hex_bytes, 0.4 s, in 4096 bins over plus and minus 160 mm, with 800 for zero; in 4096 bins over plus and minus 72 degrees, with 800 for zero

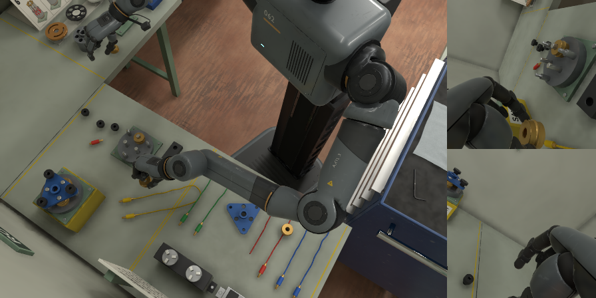R -408 949 750, -35 93 -15, -76 -37 -54, 23, tips 16 19 124, 26 74 125, 6 44 75, -13 40 66. L -249 1046 356, -39 87 -30, 78 14 -62, 16, tips 16 -24 123, 25 -68 125, 6 -45 64, -14 -43 56. Camera 2023, -1 92 40, 100 1 0

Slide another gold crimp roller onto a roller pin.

801801800800800800C05800800800800800800800800800800800800A3C418779828811855FE2800800800800800800800800800800800800
